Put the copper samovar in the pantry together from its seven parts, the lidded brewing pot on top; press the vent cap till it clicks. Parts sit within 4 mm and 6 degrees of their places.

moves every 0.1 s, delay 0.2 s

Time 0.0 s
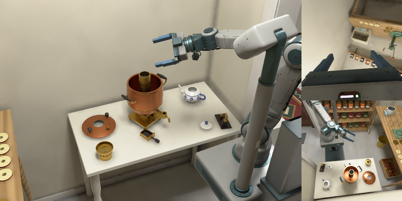C539 R500693576405531506508541409110e623657519

hold
B496500505
B487500519
B475499537
R501499496 B465498554
B459498562
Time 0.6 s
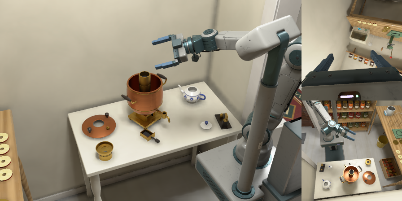C539 R499693566405531500513540409110e625657515

R500500499 B457497563
R500500500 B459498559
B466498549
B476499534
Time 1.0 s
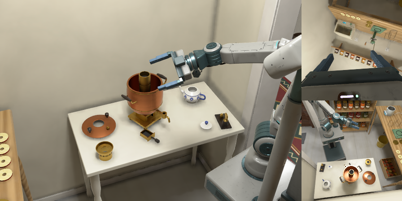C539 R500693526407531483530541414110e634657502

R499500503 B488499517
R499500504
hold
hold
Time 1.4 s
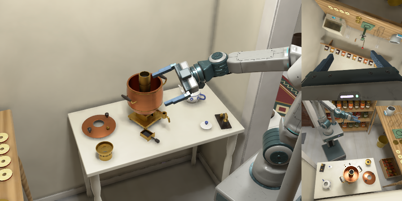C539 R503693513408531477535541416110e638657497

R501500499
hold
hold
hold
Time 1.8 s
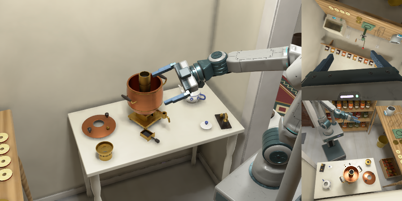C539 R503693514408531477535541416110e638657497

R498507502500501498460 B500500500
R494517506500503495460
R490531512501507491460
R487542516502509489480
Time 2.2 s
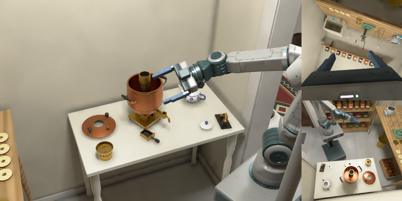C539 R502696515409535479535539415070e636657497

R488548521502511487500
R489550525502512487500
R492550527503513488500
R494550529504513488500
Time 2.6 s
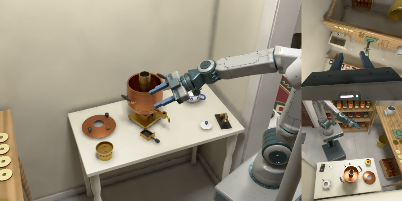C539 R496716524414551494528536411050e624655499

R496549530504513489500
R498548532505514491500
R501547533505514492500
R503544533505513493500
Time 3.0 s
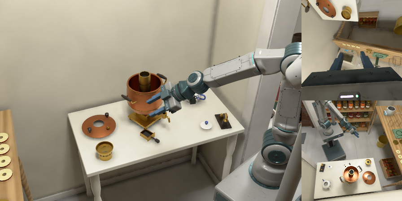C539 R494738537425564514516538409050e610656503

R503534526504510495500e476505514
R503523518503506497500e486504515
R504517515502505498500e490503514
R503516513502505498500
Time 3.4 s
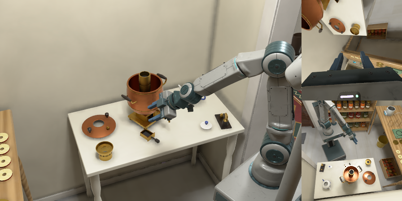C539 R495753549433569528506542410050e600658509

R502517513502505498500
R504525519503507498500
R507535529505510499500
R508541534505510500500
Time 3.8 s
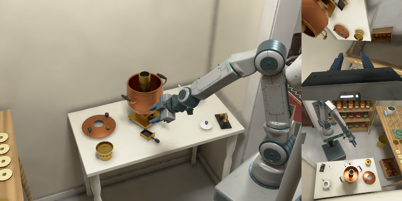C539 R497761556438570536499545411050e594660515

R509542534504510501500
R511543532504510503500
R512544530503510506500
R513544527500509509500
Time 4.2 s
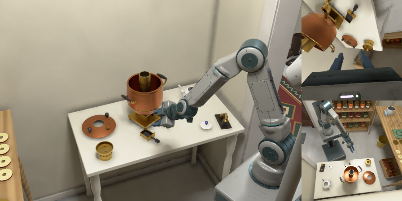C539 R501780570444566550485551415050e582668531

R514544524498509512500
R515541518496508514500
R514537512494507515500
R513529508493506516500
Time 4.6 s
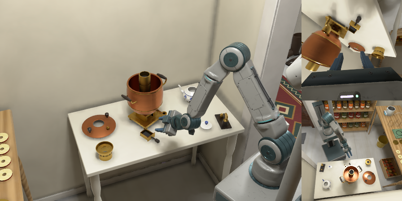C539 R507799580441558556465545418050e575684552

R512524504492505517500
R511520502492505517500
R511516501492506516500
R510512500491505515500
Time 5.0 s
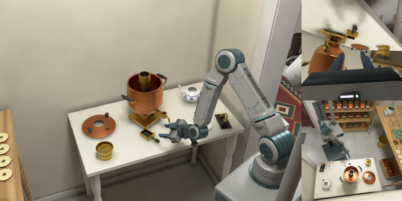C539 R512810583433548556449524417050e577700570

R509511500492505515500
R502515505494504512500e512534523
R492521509496502507500e506533518
R489519510
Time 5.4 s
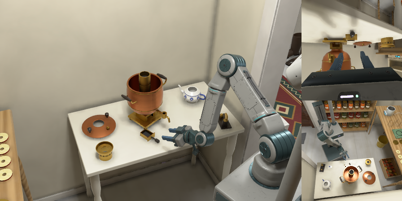C539 R515816583428540556440503420050e583714581

R491513507
R495507503
hold
R500500500
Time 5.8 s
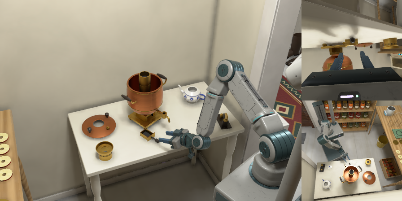C539 R511822587427539556439500421050e582721583

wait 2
R498502501
R494506502
R489512505
R485518508500501499500
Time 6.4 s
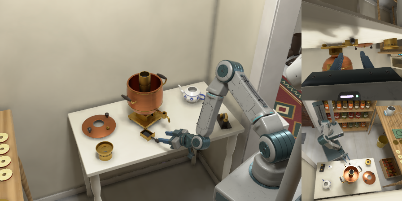C539 R511823587427539556439500421050e581722583

R484519509
R486518509
R491513507
R494508505
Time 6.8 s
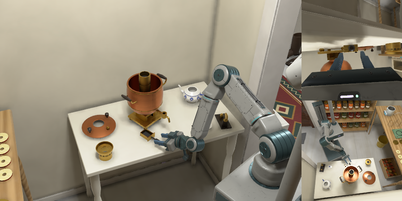C539 R504830590428540556439501421050e577730584

R497504502
hold
R500500500
hold
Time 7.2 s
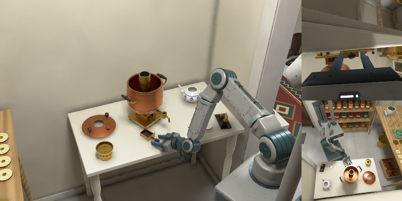C539 R502834592428540556439501421050e576732584

R500500500500500500460
R500500500500500500460
R500500500500500500460
R500500500500500500490
R500499500500500500491
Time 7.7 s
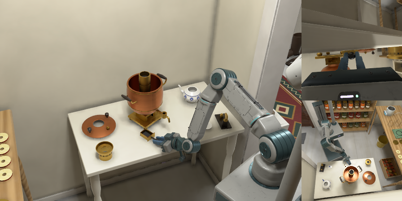C539 R502834592428540556439501421018e576732584

R500496500500500500491
R500492500500500500491
R503486498
R507482496500501501500e503483497
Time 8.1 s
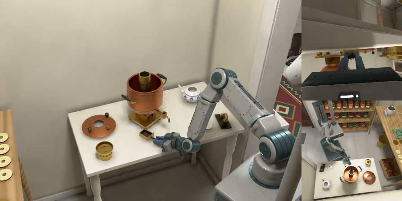C539 R502832592428540556439501421018e577731584

R513482499501502501500
R518486505501503500500
R519490513500504500500
R517495518500503500500
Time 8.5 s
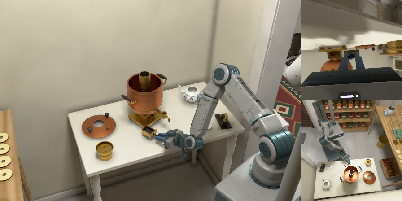C539 R507825592429539559437501423018e580724583

R512498518500502500500
R507499513
R503499506
R501500502500501500500
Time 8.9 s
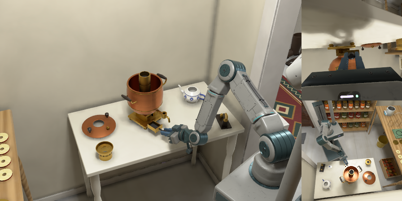C539 R513824599431540561434501425018e585722585

hold
hold
R501500503501501501500
R503500506501503501500
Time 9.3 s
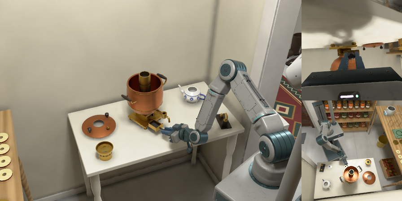C539 R513824600432540561433501426018e586722585

R505501512500505500500
R506501516500506500500
R503502517500505500500e499502500
R498503516500504500500e496502499
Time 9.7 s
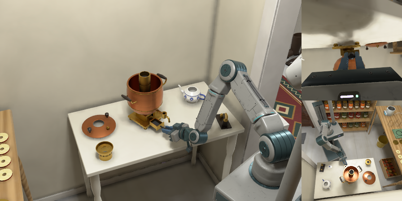C539 R515824604436539566429501430018e586723585

R495503513
R494503510500501500500
R494501507
R495501504
